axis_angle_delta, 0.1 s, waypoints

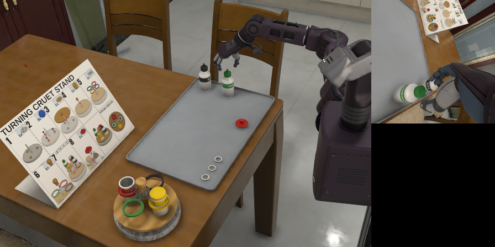R 438 -549 926, 9 -26 -96, 94 33 0, 45, tips 13 11 105, 20 68 105, 5 68 105, -8 34 56, -18 33 50. Base. Camera 196 894 1901, 22 -73 -65, -97 -21 -9

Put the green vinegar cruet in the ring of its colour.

position: 0.0 0.0 -2.2; rotation: -0.08 0.01 1.00 1.1; gripper: 4.4; thumb: 0.0 0.0 0.0; index: 0.0 0.0 0.0; middle: 0.0 0.0 0.0; ring: 0.0 0.0 -0.1; little: 0.0 0.0 0.0
base: 0.0 0.0 0.0
